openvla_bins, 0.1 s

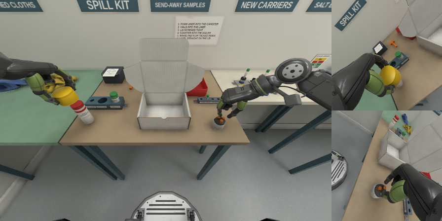R 243 17 465, 0 69 72, -96 -19 18, 9, tips 15 30 124, 16 63 126, 6 44 74, -10 40 66, -22 39 59. L -335 -54 371, 2 62 79, -16 78 -61, 50, tips 15 -14 124, 24 -80 125, 6 -78 125, -10 -43 56, -22 -42 51. Base. Head 0 46. Camera 1259, 0 -69 -72

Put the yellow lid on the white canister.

129 127 127 128 130 131 114 128 118 128 128 137 128 128 128 128 128 128 128 128 128 128 134 129 129 128 129 129 93 128 128 128 128 128 128 128 128 128 128 128 128 128 128 128 128 128 128 128 128
